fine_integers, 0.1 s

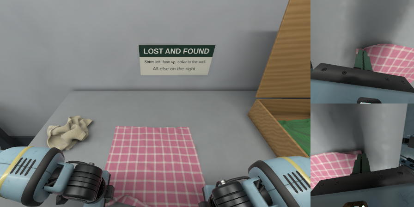R 283 -170 27, 14 1 -99, -99 -1 -14, 2. L 323 173 27, 14 0 -99, 99 1 14, 2. Base. Head 0 40. Camera 153 0 603, 77 0 -64, 0 -100 0
28284,-17009,2679,-21588,21286,-1436,179,32303,17251,2736,21433,21586,1478,192,0,0,0,7,6984

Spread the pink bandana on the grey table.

28098,-16888,2535,-21628,21442,-1247,1695,32164,17341,2352,21550,21691,1438,1596,-5,5,0,7,7011
